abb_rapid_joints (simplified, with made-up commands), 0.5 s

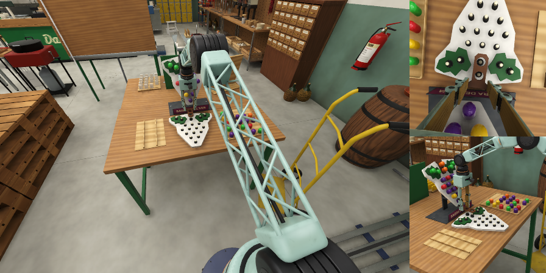R joints -4 66 50 0 64 7, 1080 67 909, 0 0 -100, 6 100 0, 59. Torso joints 158. Camera 60 191 1591, 69 -17 -70, -23 -97 0
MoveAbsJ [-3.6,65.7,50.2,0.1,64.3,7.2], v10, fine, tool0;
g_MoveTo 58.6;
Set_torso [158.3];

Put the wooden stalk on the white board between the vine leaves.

MoveAbsJ [-3.7,66.1,50.6,-0.1,63.2,7.3], v30, fine, tool0;
g_MoveTo 48.9;
